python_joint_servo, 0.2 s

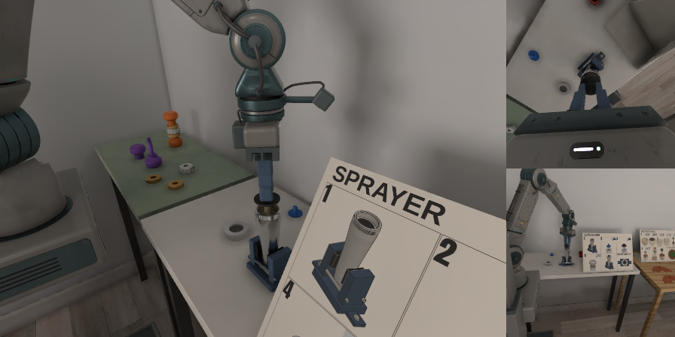R joints 42 24 2 108 -1 48 -2, 417 -310 179, 0 0 -100, -63 -78 0, 19. Torso joints 508. Base. Camera 176 -656 411, 49 77 -42, 83 -56 -6
arm.servo_j([0.740, 0.418, 0.031, 1.892, -0.013, 0.831, -0.028])
arm.gripper.move(0.019)
torso.move(0.508)
base.move(0.000, 0.000, 0.000)

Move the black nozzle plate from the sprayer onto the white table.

arm.servo_j([0.741, 0.358, 0.032, 1.945, -0.009, 0.842, -0.034])
arm.gripper.move(0.009)
